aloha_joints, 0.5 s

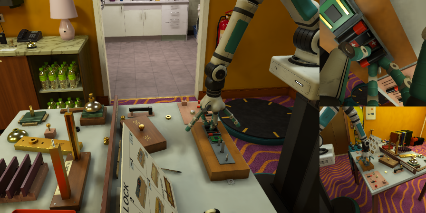R joints -9 37 121 -1 22 99, 488 71 63, 0 0 -100, 2 -100 0, 21, tips 0 -18 147, 111 -36 131, 11 15 147, -11 15 147, -111 -36 131. Torso joints 775. Base. Camera 810 996 662, -9 -88 -47, -99 11 -1
[-0.166, 0.647, 2.106, -0.009, 0.390, 1.729, 0.13, 0.000, -0.018, 0.147, 0.111, -0.036, 0.131, 0.011, 0.015, 0.147, -0.011, 0.015, 0.147, -0.111, -0.036, 0.131, 0.775, 0.000, 0.000, 0.000]

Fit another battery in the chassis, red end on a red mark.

[-0.170, 0.600, 2.116, -0.009, 0.426, 1.732, 0.08, 0.000, -0.013, 0.146, 0.113, -0.037, 0.129, 0.008, 0.010, 0.146, -0.008, 0.011, 0.146, -0.113, -0.036, 0.130, 0.775, 0.000, 0.000, 0.000]
